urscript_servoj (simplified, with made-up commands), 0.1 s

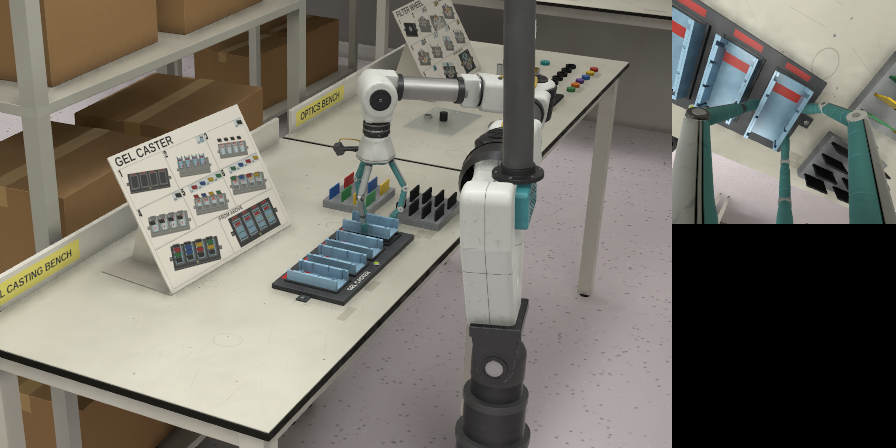R joints 86 96 -76 120 -87 95 -55, 343 -418 946, 0 0 -100, -19 -98 0, 64, tips 0 -47 199, 28 18 198, -29 19 199. Torso joints 311. Base. Camera -172 1802 1953, 24 -88 -41, -96 -27 1
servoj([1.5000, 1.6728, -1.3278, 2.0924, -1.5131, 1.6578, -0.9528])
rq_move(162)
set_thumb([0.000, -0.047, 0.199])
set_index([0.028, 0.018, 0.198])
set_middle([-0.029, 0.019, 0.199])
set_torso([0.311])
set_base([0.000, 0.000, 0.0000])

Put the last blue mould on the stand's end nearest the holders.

servoj([1.4944, 1.6760, -1.3345, 2.0890, -1.5088, 1.6461, -0.9503])
rq_move(184)
set_thumb([0.000, -0.023, 0.195])
set_index([0.026, 0.003, 0.196])
set_middle([-0.025, 0.003, 0.196])
set_base([0.000, 0.000, 0.0002])
